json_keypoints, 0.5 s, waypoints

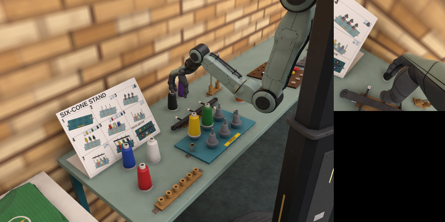R 527 246 990, 2 0 -100, 96 28 2, 62, tips 19 15 148, 31 96 150, 8 96 150, -13 48 80. Base. Camera -668 752 1667, 80 -29 -52, -38 -92 -7
{"arm": {"points": [525.0, 245.7, 1109.9, 488.0, 234.7, 989.1, 566.8, 258.0, 990.8], "thumb": [19.3, 15.0, 148.4], "index": [30.7, 96.2, 150.1], "middle": [7.7, 96.4, 149.8], "ring": [-13.2, 48.3, 79.5]}, "base": [0.0, 0.0, 0.000]}

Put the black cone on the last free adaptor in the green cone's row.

{"arm": {"points": [656.3, 234.9, 1090.1, 621.9, 219.2, 969.1, 696.4, 253.8, 971.3], "thumb": [19.4, 14.8, 148.2], "middle": [7.7, 96.1, 149.7], "ring": [-13.2, 48.3, 79.6]}, "base": [-0.1, 0.0, 0.000]}
